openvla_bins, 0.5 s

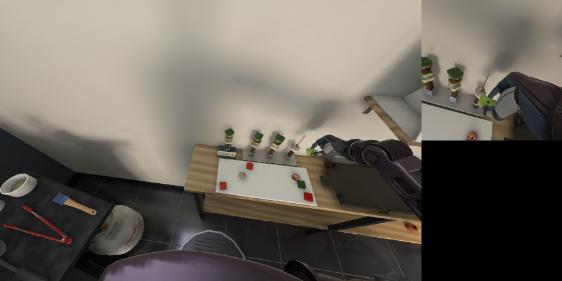R 397 39 550, -31 48 82, 35 -75 56, 9, tips 13 25 104, 13 55 105, 6 38 53, -8 35 47, -18 34 44. Base. Head 8 52. Camera 649, 0 -62 -79

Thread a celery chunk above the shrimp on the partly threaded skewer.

140 84 135 128 142 145 0 128 128 128 128 128 128 128 128 128 127 129 127 128 129 127 128 128 128 128 128
